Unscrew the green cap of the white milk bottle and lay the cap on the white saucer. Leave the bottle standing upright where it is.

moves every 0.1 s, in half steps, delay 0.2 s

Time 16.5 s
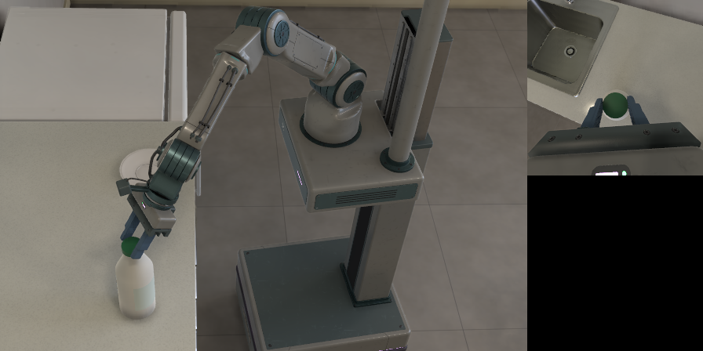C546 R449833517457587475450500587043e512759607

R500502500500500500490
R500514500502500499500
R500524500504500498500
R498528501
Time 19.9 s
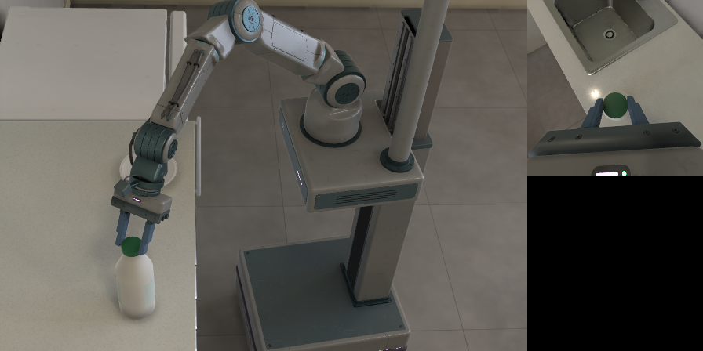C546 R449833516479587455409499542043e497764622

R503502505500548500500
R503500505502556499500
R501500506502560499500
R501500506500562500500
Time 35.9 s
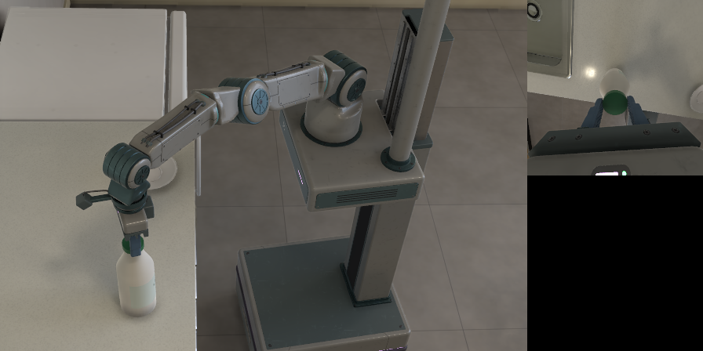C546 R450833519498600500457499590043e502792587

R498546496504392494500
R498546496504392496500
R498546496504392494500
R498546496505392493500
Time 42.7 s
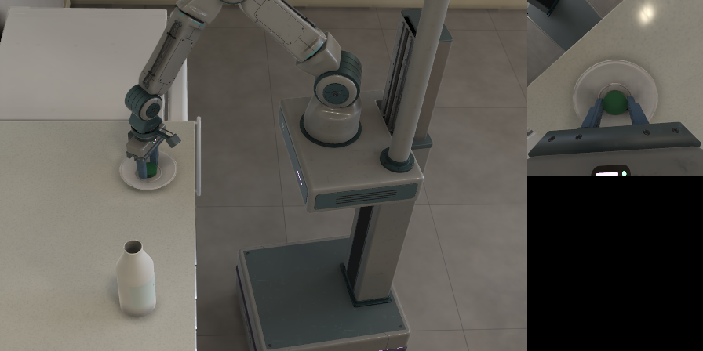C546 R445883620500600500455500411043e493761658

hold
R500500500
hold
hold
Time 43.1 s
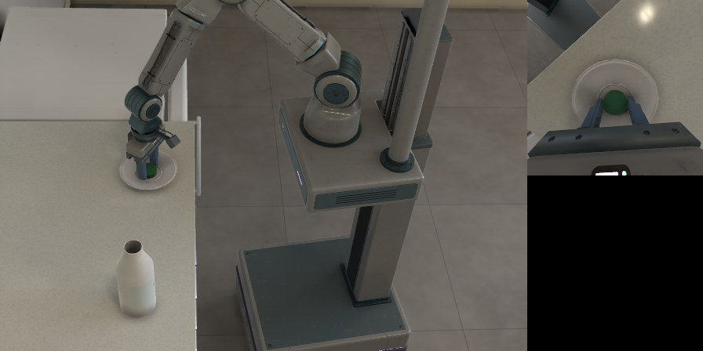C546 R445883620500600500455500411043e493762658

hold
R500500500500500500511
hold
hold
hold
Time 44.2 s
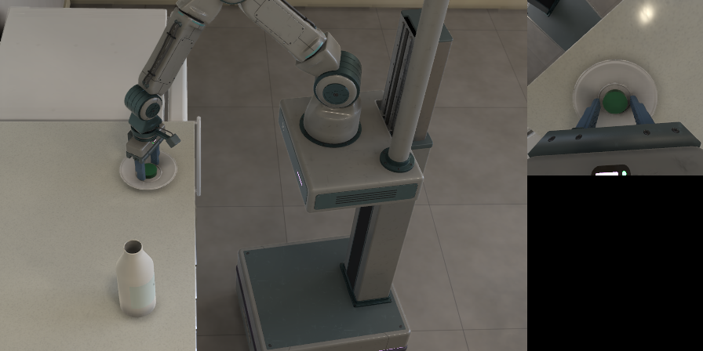C546 R445882620500600500455500411054e494761658

R508422503491500531536
R512426505492500533500
R518430504492500533538
R518448504491500527500
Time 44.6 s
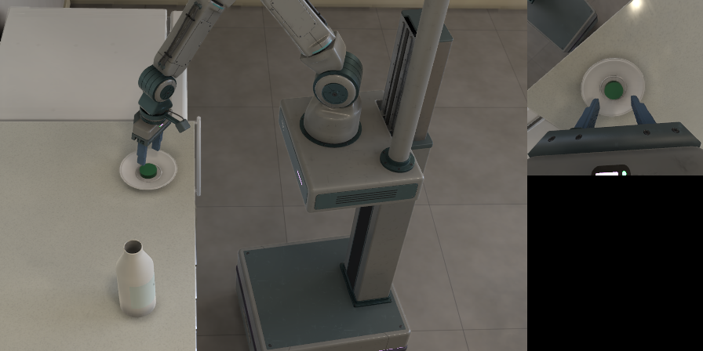C546 R445869620486599496456490411057e508749659

R513470503494500519500
R504486500
R502494499499500503500
hold
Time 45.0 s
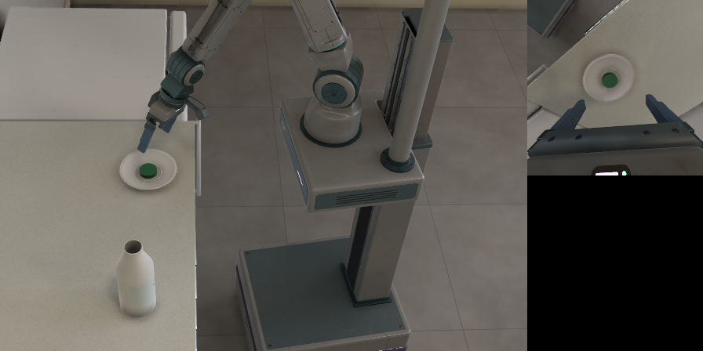C546 R449856621464593490460474412110e524739657

hold
hold
hold
hold
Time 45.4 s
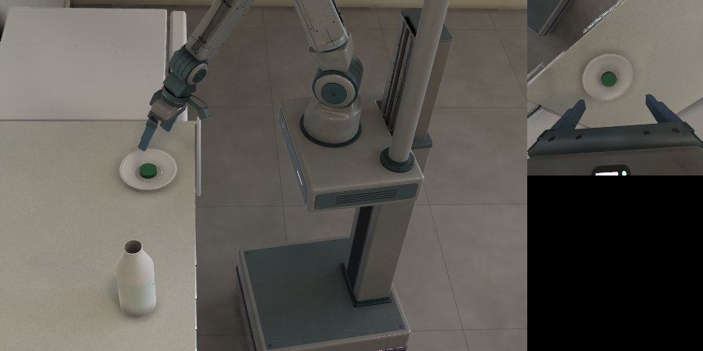C546 R450855621462592489460473412110e526738657

hold
hold
hold
hold
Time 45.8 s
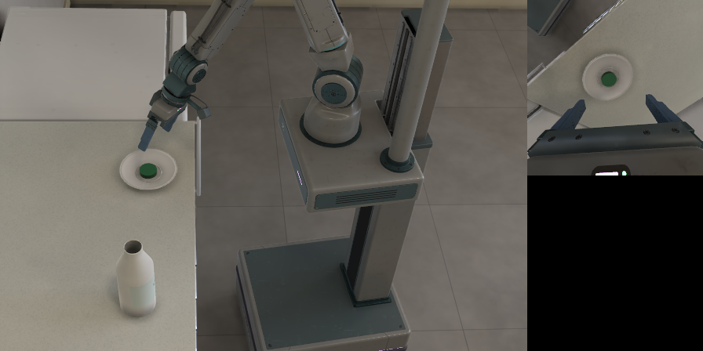C546 R450855621462592489460473412110e526738657

hold
hold
hold
hold
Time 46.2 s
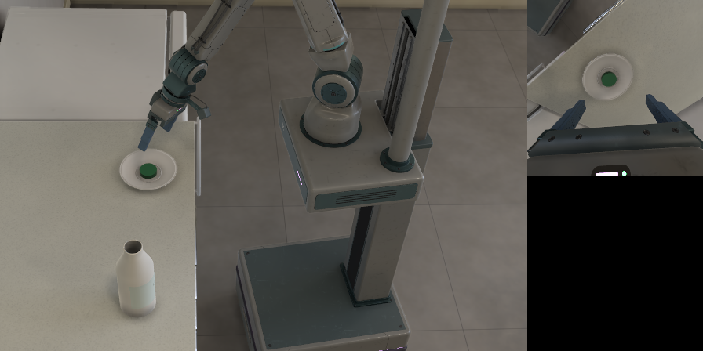C546 R450855621462592489460473412110e526738657

done
